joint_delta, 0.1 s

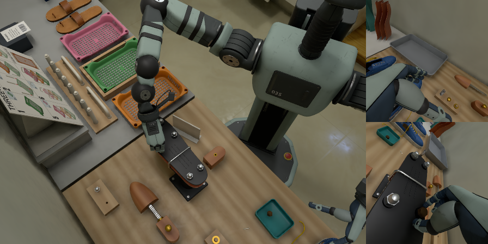R joints 170 68 12 116 42 -21 -85, 440 -321 183, 0 0 -100, 75 66 0, 16, tips 13 19 105, 13 59 105, 6 37 62, -8 34 55. L joints 145 50 65 111 57 -9 36, 530 155 355, 24 -75 -61, -78 -52 33, 81, tips 13 10 103, 18 -89 104, 3 -89 105, -11 -90 102. Torso joints 673. Base. Camera 775 -75 1093, -43 -21 -88, -43 90 0

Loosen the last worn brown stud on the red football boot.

R487551583563605645661499t500500500i500500500m500500500r500500500 L500502500503499502500500 T501 B500500500
